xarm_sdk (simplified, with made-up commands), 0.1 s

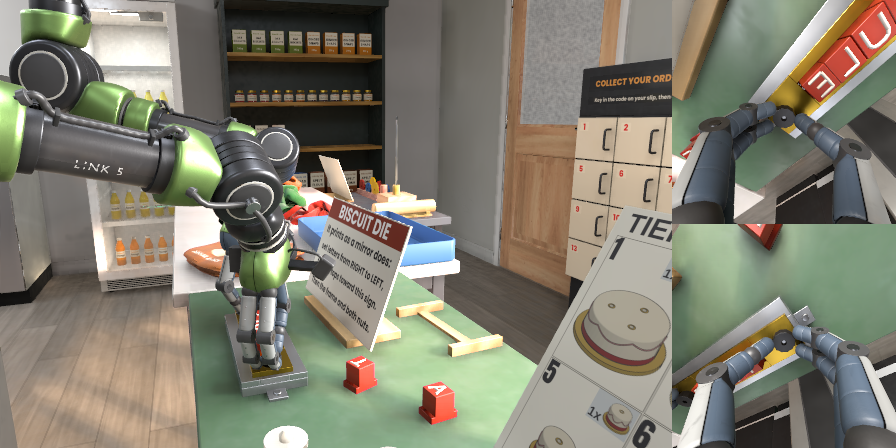R 330 -25 44, -1 -1 -100, -32 -95 1, 22, tips 0 -20 144, 12 18 146, -12 20 146. L 298 151 44, 0 0 -100, -70 -72 0, 21, tips 0 20 144, 12 -17 145, -12 -19 146. Base. Camera 344 -605 328, 12 97 -21, 99 -13 -2
right.set_servo_cartesian([329.7, -25.1, 44.2, 179.2, 0.1, -18.6])
right.set_gripper_position(145)
right.move_thumb(0.0, -19.8, 144.0)
right.move_index(11.5, 18.0, 146.0)
right.move_middle(-11.5, 19.8, 146.1)
left.set_servo_cartesian([297.6, 151.4, 44.1, -179.9, 0.1, -44.1])
left.set_gripper_position(140)
left.move_thumb(0.0, 20.1, 144.5)
left.move_index(11.5, -16.9, 145.3)
left.move_middle(-11.5, -18.6, 146.0)
base.move(0.0, 0.0, 0.0)

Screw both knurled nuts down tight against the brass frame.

right.set_servo_cartesian([329.6, -23.7, 44.8, 179.7, 0.1, 12.9])
right.set_gripper_position(132)
right.move_thumb(0.0, -17.8, 144.0)
right.move_middle(-11.5, 19.3, 146.4)
left.set_servo_cartesian([298.0, 150.6, 44.8, -179.9, 0.1, -13.1])
left.set_gripper_position(133)
left.move_thumb(0.0, 18.6, 144.1)
left.move_index(11.5, -16.3, 145.4)
left.move_middle(-11.5, -18.1, 146.0)
base.move(-0.1, -0.1, 0.0)
